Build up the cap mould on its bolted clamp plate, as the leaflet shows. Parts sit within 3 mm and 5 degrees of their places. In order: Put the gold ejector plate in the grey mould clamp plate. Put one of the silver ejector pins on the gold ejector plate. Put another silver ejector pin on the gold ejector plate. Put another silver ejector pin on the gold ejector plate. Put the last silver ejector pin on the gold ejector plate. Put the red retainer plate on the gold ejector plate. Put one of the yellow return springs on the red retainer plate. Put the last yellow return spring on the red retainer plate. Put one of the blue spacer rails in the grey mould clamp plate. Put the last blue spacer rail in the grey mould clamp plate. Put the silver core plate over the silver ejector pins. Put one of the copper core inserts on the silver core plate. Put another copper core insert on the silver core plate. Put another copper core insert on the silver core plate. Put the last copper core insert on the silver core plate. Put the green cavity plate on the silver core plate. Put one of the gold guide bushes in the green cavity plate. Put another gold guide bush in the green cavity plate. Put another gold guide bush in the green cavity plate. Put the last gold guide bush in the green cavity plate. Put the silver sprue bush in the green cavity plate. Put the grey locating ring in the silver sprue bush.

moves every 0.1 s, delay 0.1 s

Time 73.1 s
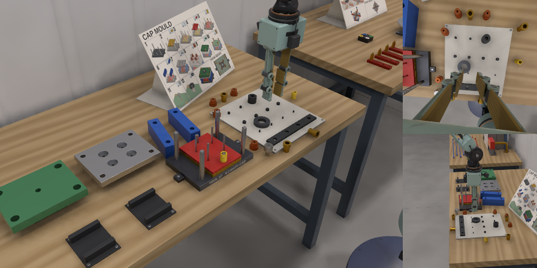C536 R565664536499600498580502561040e630488499

R532508545502498499500
R531508544502498499500
R531508545502498499500
R529511544502498498500
R528513541502498498500
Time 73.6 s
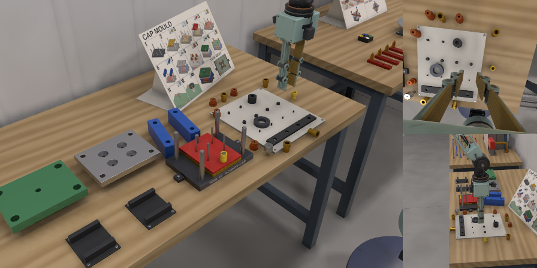C536 R581668559498600498577503564040e636490513

R523516533
R517518524
R509517514
R504513506
R501508501
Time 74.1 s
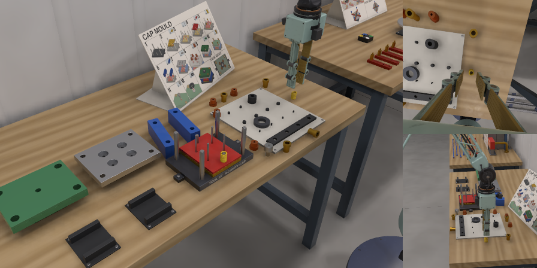C536 R591676572499600498576502565040e636495523

R500505500
hold
R500500500
hold
hold
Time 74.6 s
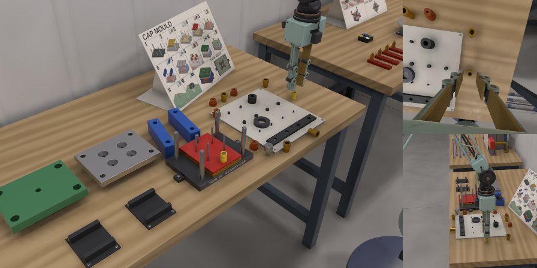C536 R591678572500600500576500565040e636495524

R500507500
R500514500
R500520500
R500519500
R499515500
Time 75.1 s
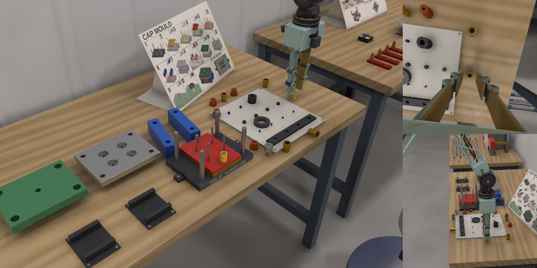C536 R591684572500600500576500565040e632499528

R499509500
R500504500
hold
hold
hold
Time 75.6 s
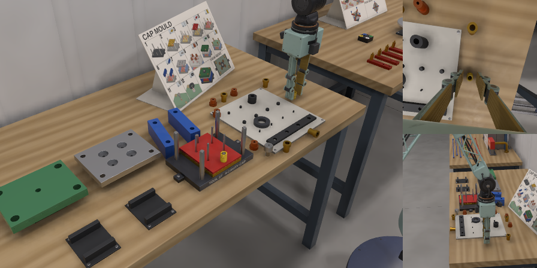C536 R591687572500600500576500565040e631501529

R500500500500500500460
hold
hold
hold
hold
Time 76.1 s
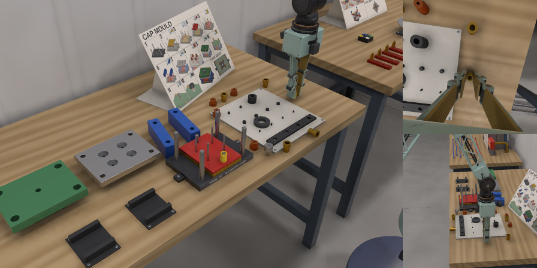C536 R591687572500600500576500565019e631501529

hold
R500498500
R500491500
R498483498
R490475491
R479470482
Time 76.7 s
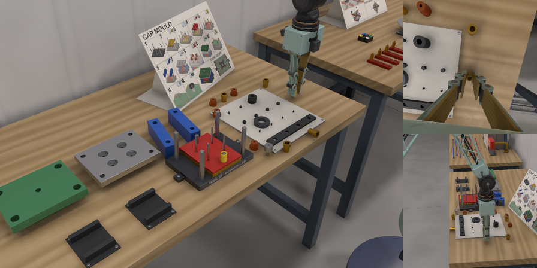C536 R590682572500600500576500565018e633497524

R470473472
R463479467
R459485464
R459486463
R459487463
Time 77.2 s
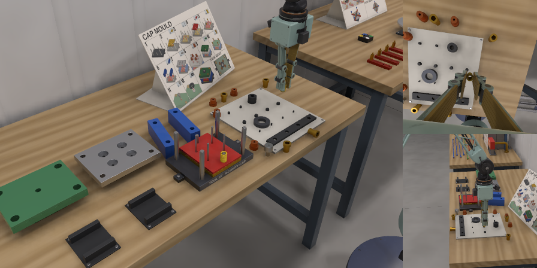C536 R572670556501600501576498565018e628493509

R458486463
R458486463
R459487462
R459487462
R458487463
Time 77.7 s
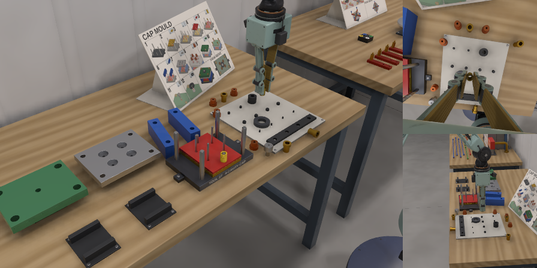C536 R550663537501600501576498565018e620493496

R458487463
R458487463
R459487463
R458487463
R458489463
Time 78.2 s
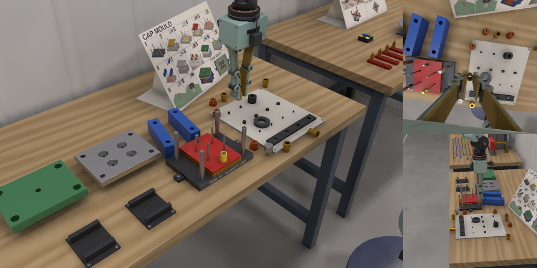C536 R528655518501600501576498565018e611495485

R458492462
R458497462
R458502463
R462513468
R470524474
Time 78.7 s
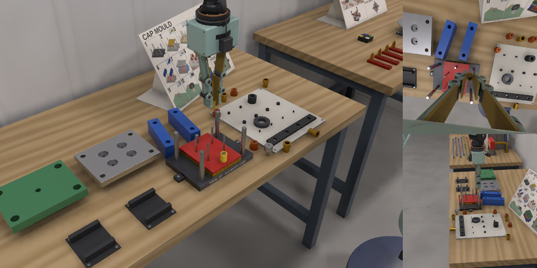C536 R506653498502600501576498565018e598502476

R481532484
R491532493
R498525499
R500517501
R501508501
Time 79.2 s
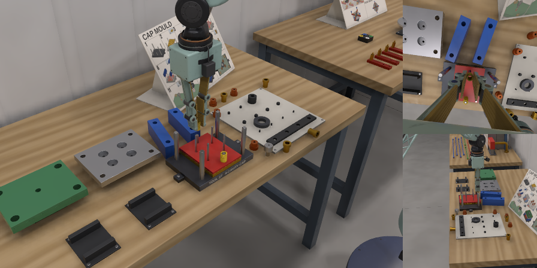C536 R499667492501600500576500565018e590509476

R501505500
R500502500
hold
hold
hold
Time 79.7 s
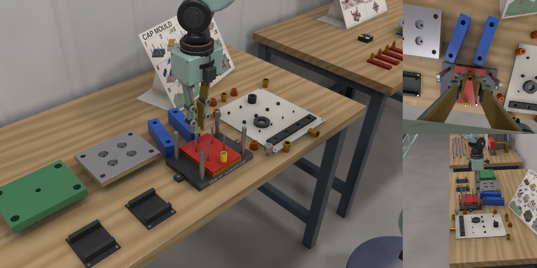C536 R499668492500600500576500565018e590510476

R500502500
R500504500
R500510500
R500514500
R500515500
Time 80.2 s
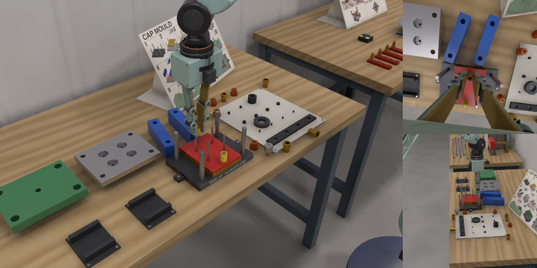C536 R499672492500600500576500565018e588511476

R500512500
R500508500
R500505500
R500502500
R500501500
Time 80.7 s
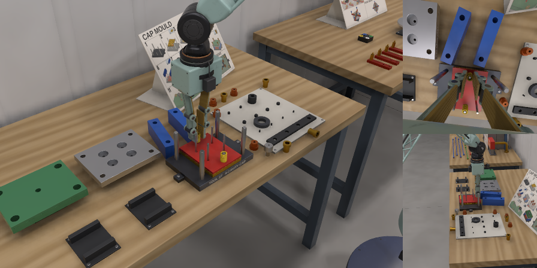C536 R499676492500600500576500565018e586513477

hold
hold
R500501500
R500503500
hold
hold
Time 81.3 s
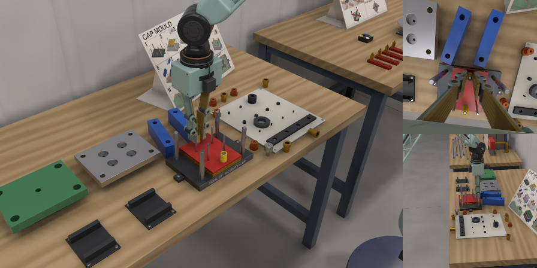C536 R499677492500600500576500565018e585514477

hold
R500500500500500500537
R500499500
R500498500
R500497500
R500492500
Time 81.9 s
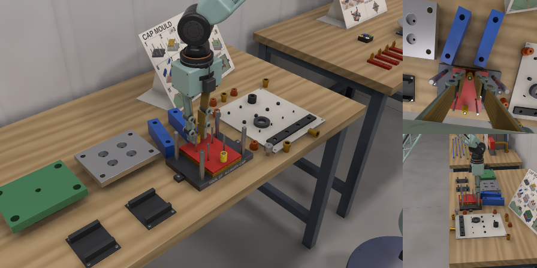C536 R499677492500600500576500565042e586513477

R499486501
R493480503500502500500
R484479506500504500500
R471484510500508500500
R459490514500511500500
